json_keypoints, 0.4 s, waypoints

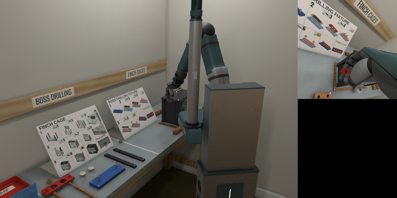R 519 182 251, 0 1 -100, 95 33 0, 19, tips 15 31 124, 21 64 125, 4 65 125. Base. Camera -1096 453 798, 95 -7 -31, -8 -100 -2
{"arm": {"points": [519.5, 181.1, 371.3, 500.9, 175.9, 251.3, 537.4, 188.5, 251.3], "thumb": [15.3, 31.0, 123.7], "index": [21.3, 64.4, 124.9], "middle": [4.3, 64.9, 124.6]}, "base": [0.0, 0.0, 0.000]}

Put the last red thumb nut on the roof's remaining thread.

{"arm": {"points": [577.6, 102.1, 396.3, 566.0, 100.1, 276.3, 589.7, 104.2, 276.4], "thumb": [16.3, 41.5, 120.7], "index": [20.8, 57.2, 122.9], "middle": [4.1, 61.3, 123.5]}, "base": [1.3, 0.0, -0.001]}
